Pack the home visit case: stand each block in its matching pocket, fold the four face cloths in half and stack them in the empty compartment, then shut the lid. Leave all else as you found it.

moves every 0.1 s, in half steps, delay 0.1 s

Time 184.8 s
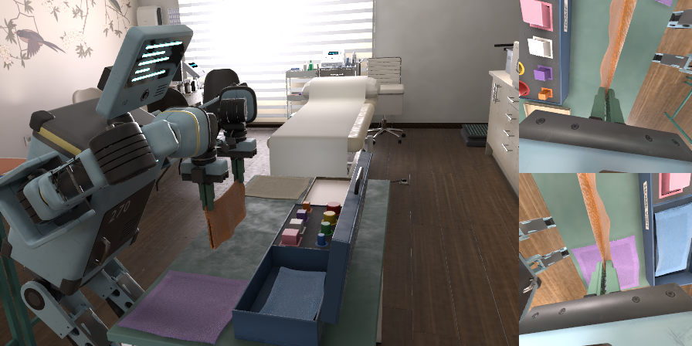C519 R461613517500600500595500469004e436553445 L479614568500600500405500531004e478563645

hold
hold
hold
hold
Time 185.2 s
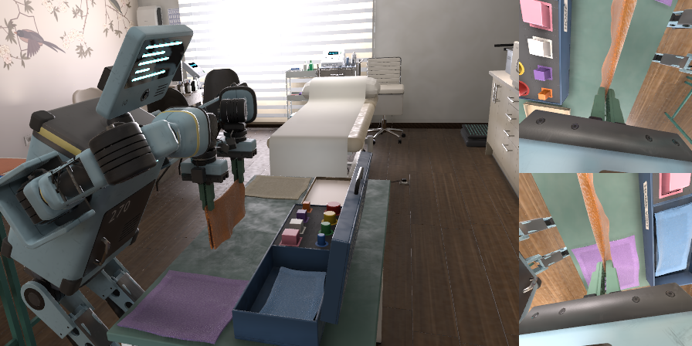C519 R461613517500600500595500469004e436553445 L479614568500600500405499531004e478563645

hold
hold
hold
hold
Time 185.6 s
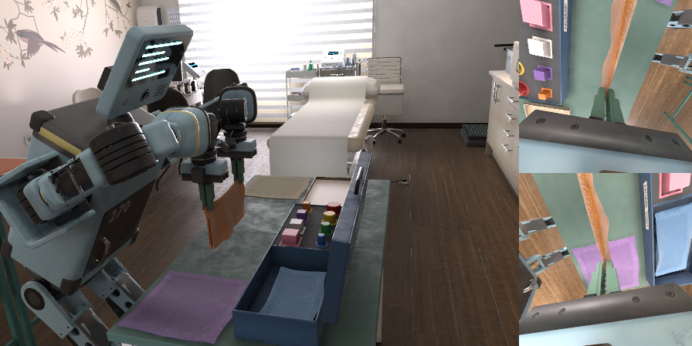C519 R461613517500600500595500469004e436553445 L479614568500600500405499531004e478563645

hold
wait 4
R501500492 L501500492
R504498482 L501498484501500498500
R507498467e483498477 L505496468
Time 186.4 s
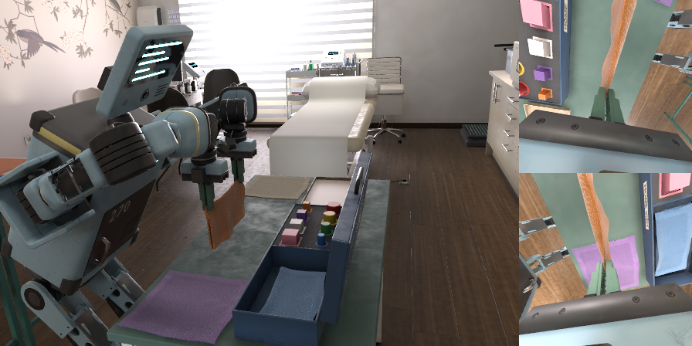C519 R461613516500600500595500469004e435554444 L479614567500600500405500531004e479562643

R510498453499500497500 L508496454499500497500
R512496441 L508496441499498497500
R512494434499498497500 L510496434498498495500
R513494432499498496500 L512494430e512480434
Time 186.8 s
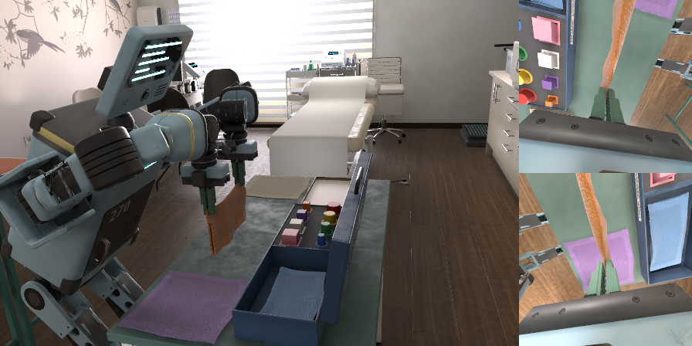C519 R463613505501600499595499469004e429555435 L480613556502600500405502530004e483560631

R514496431498498495500 L512494430498498495500e510482436
R515496431 L511496432498498493500
R517496434497500497500 L512498434498500495500
R519498433498500495500 L517498434498500495500
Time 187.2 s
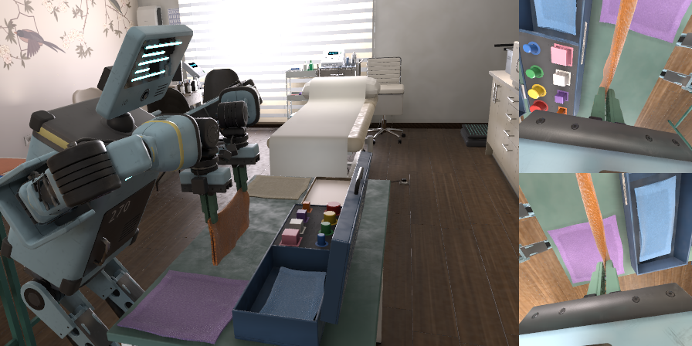C519 R466611490504600499595495470004e421558426 L483612540505600499405505530004e485558617

R519498433498500493500e462510468 L519498433498500495500
R519498433498500493500e464510470 L521498433498500493500
R520498435498500495500e469512474 L522498436498500493500
R525500441498500495500e479512482 L527500442498500493500
